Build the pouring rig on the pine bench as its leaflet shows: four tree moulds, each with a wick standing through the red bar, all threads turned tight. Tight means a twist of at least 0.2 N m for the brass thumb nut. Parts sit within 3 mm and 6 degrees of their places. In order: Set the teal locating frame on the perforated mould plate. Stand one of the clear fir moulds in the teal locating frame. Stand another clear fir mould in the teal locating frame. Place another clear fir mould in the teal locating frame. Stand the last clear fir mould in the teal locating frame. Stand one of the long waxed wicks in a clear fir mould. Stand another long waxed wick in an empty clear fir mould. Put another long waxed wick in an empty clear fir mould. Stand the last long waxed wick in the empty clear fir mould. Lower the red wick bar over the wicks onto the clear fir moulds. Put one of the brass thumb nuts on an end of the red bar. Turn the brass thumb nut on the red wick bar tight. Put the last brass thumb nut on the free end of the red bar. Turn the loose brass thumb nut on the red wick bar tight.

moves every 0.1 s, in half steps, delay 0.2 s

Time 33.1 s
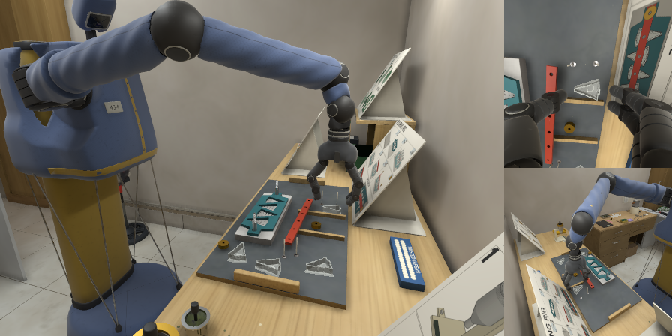C518 R560589449500600500595500470072t500452676i515546678m485547678e457475420

R497514503t500511499i500491499m500491499
Rt500497500i500501500m500501500
Ri500502500
Rt500494501m500504501
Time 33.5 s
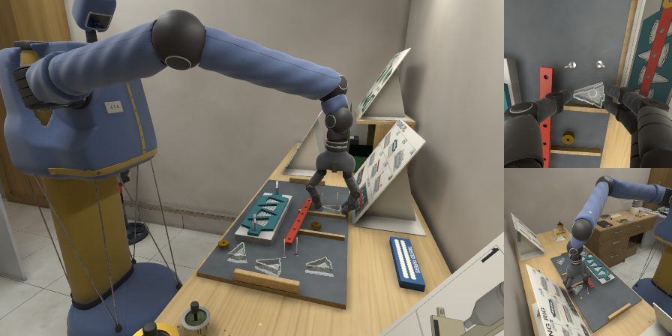C518 R559596449500600500595500470058t500460676i515540678m485540678e457479419

Rt500497501m500502501
Rt500504500i500495500m500495500
Rt500505500i500495500m500495500
Rt500505500m500495500
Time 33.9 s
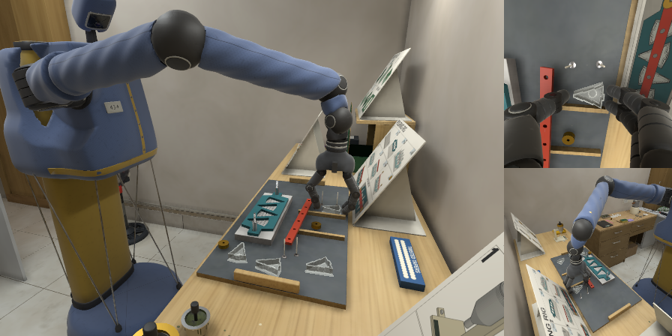C518 R559596449500600500595500470064t500456677i515542678m485542678e457479419

Rt500505500i500495500m500495500
Rt500502500i500499500m500498500
Rt500505499i500497500m500497499
Rt500508498i500495499m500495499
Rm500494499
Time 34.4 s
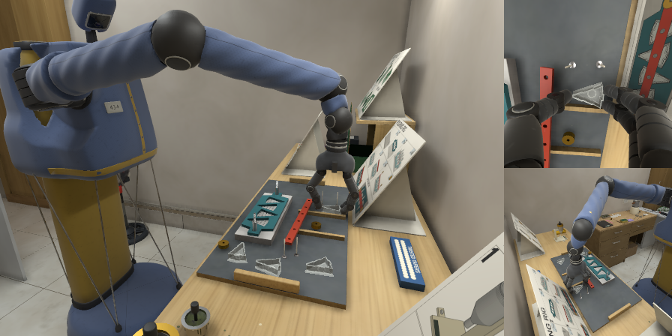C518 R559596449500600500595500470055t500460677i515537678m485537678e457479419

R497486503t500508499i500493499m500493499
R494464502t500508499
R473450502499500498500e481466480
R433452501499500496500
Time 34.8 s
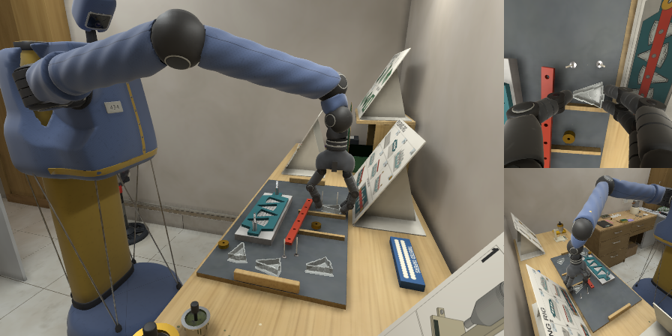C518 R559594449500600500595500470053t500461677i515537678m485537678e457479419

R399458498499502496500
R384468498499502496500e429474406
R381478501498502494500e428480411
R378486500499502496500e429486418
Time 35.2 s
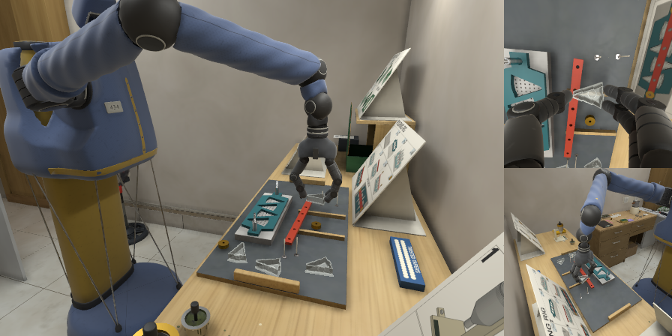C518 R543585449504600499595496469053t500461677i515537678m485537678e447470406

R381492501500502497500e431490427
R391496500499502496500
R416504502
R453520503
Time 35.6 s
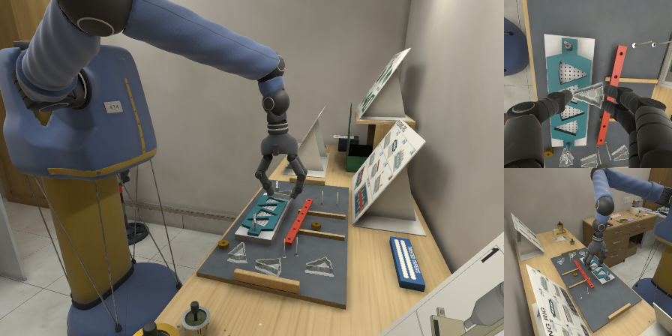C518 R518582449510599497594490468053t500461677i515537678m485537678e430465388

R481524503
R495514504
hold
hold
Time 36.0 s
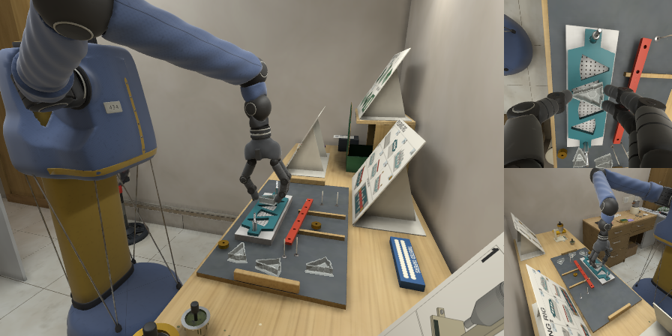C518 R509586449510599497594490468053t500461677i515536678m485537678e425467382

hold
hold
hold
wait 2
R498502501502502499500
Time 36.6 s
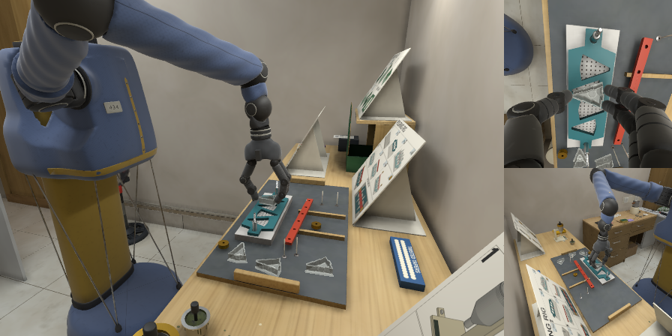C518 R509586449510599497594490468053t500461677i515536678m485537678e425468382

R497506500503504497500
R497508500
R498506501
R498506504
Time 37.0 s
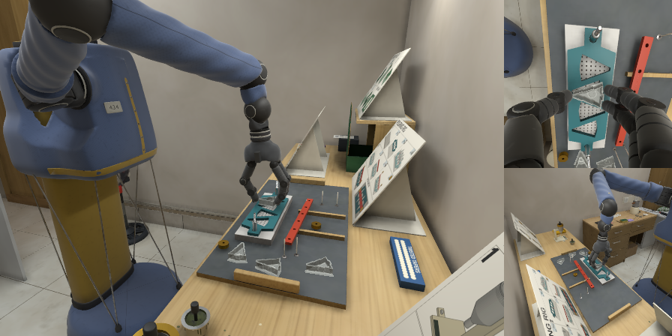C518 R509587449510599498593490466053t500461677i515536678m485537678e424469381

R495504504
R495502504501500502500
R495500504
R497498503500500503500
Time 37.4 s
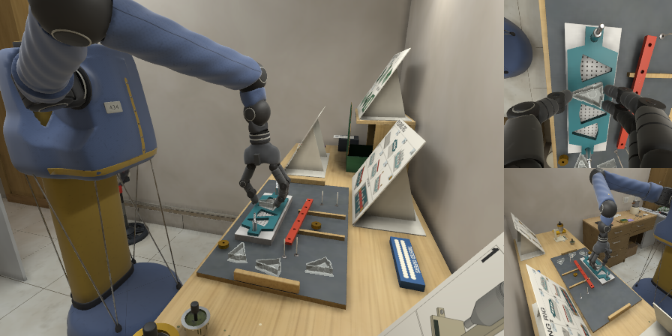C518 R508589449510599498593490466053t500461677i515536678m485537678e424470380

R497498503501500504500
R500500503502500509500e509500508
R501502502503500510500
R503502500503500510500
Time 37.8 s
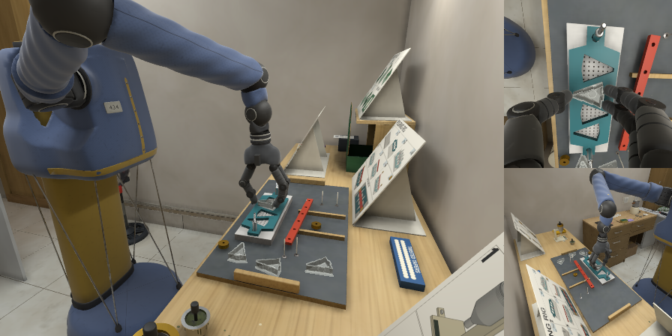C518 R508589449508600500594493466053t500462677i515537678m485537678e424471380

R503500500502500509500
hold
hold
hold
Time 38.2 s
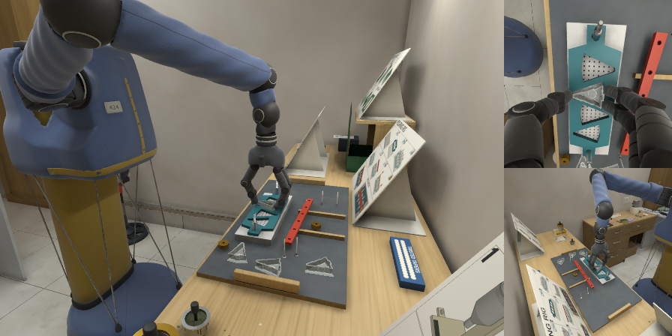C518 R508590449501600502594500466053t500462677i515537678m485537678e427471383

R500498503t500504499i500497499m500497499
Rt500501500i500499500m500499500
Rt500499500i500502500m500502500
Rt500497500i500503500m500503500
Rt500496500i500504500m500505500
Ri500504500
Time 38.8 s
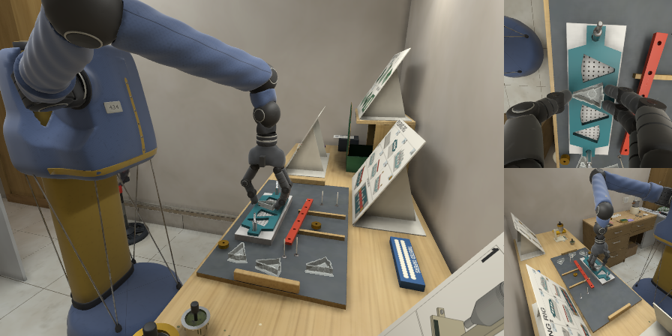C518 R509590449501600502594500466056t500460677i515538678m485538678e427471383

Rm500504500
hold
R498484501m500503500
R499462498
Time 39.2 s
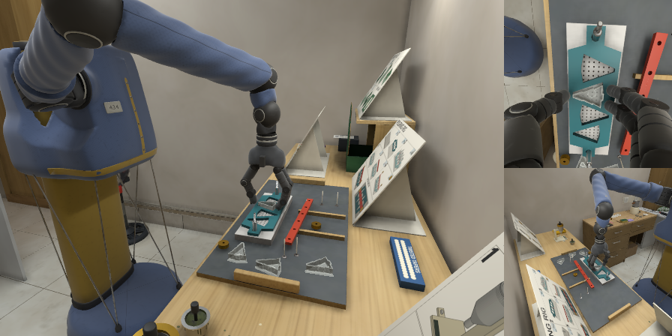C518 R509590449501600502594500466063t500457677i515542678m485542678e427471383

R497444481500498500500m500500501
R496438454m500499500e467468483
R497446424500496500500e458470475
R496464402498496501500e453486466
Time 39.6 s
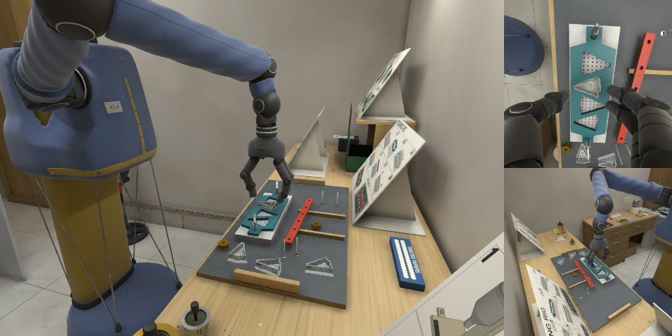C518 R508582445501600502594500467064t500456677i515542678m485544678e425467382

R495480392498496501500e455498465
R496488389498496501500e456502466
R496492389497494500500e459502469
R494498390497494500500e463508471
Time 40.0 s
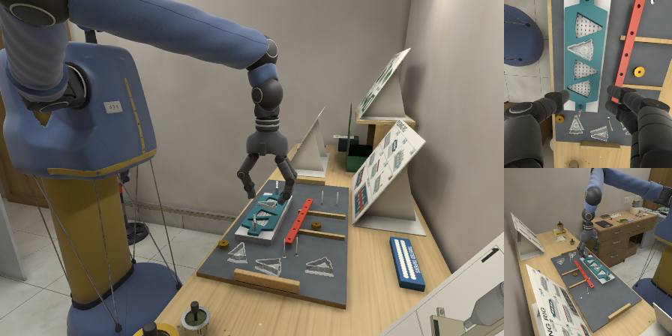C518 R507575423500600502595500469063t500456677i515542678m485542678e414463375

R493506389497496500500e467512473
R493510389497496500500e472514476
R495520400497496500500e479518481
R496536420497496500500e490526485
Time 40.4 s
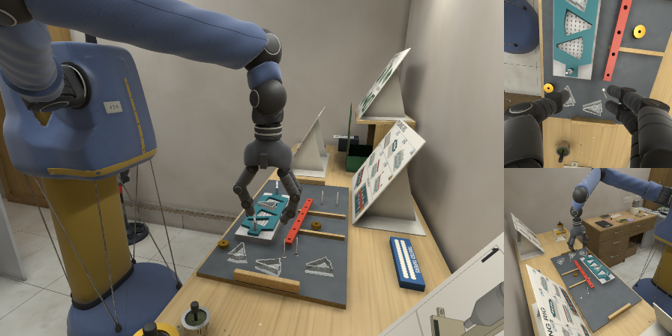C518 R506576398500600501596500473063t500456677i515542678m485542678e405464368

R498546447e499530490
R499544477e505530493
R497532497e506520498
Re504512499
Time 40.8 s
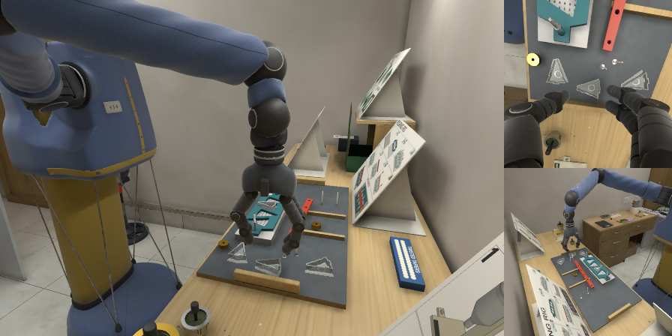C518 R505585382500600501597501475063t500456677i515542678m485542678e402468365

hold
hold
R500498503
hold
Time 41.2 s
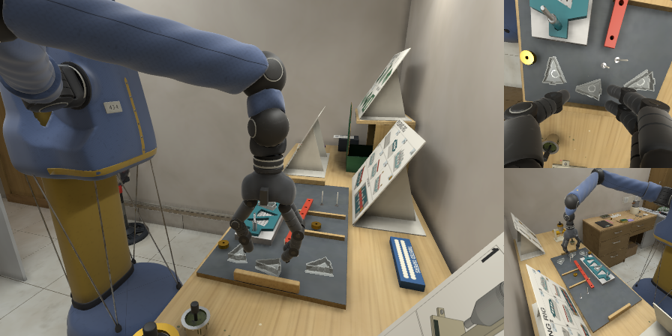C518 R505588382500600500597500475063t500456677i515542678m485542678e402470364

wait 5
R500496503
hold
hold
hold
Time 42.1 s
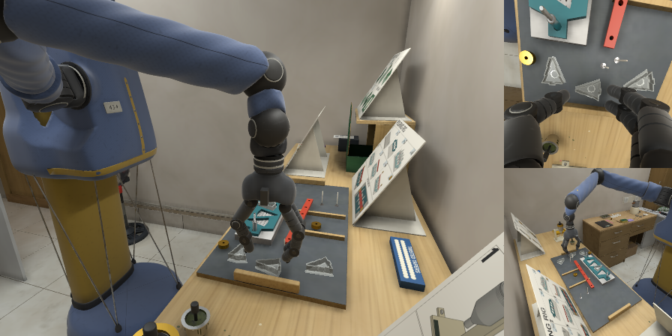C518 R505588382500600500597500475063t500456677i515542678m485542678e402470364

R497512503500498500500
R496528501
R496534501
R498526501
R498514504
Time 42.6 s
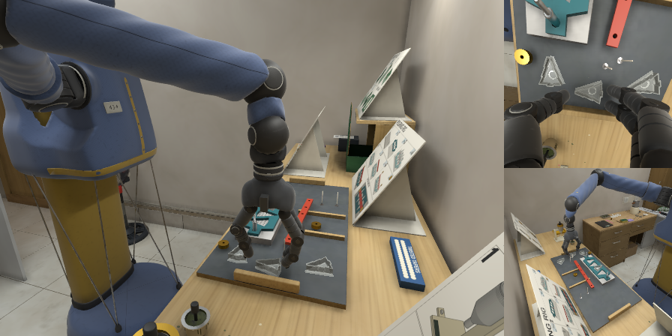C518 R505592382500600500597500476063t500456677i515542678m485542678e403472364

hold
hold
hold
Rt500505500i500496500m500496500
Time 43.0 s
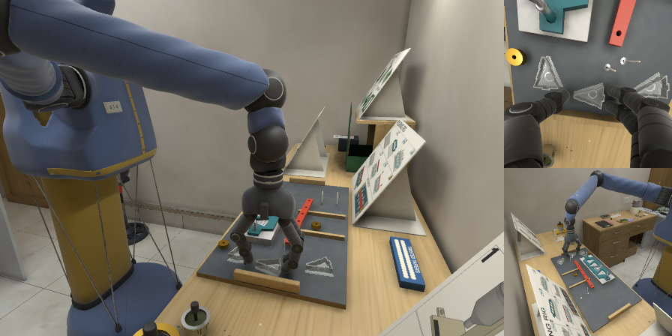C518 R505596382500600500597500476063t500456677i515542678m485542678e403474364

Ri500495500m500495500
R498496501t500506500i500495500m500495500
Rt500505500i500495500m500495500
Rt500501500i500499500m500499500
Rt500504499i500498500m500498500
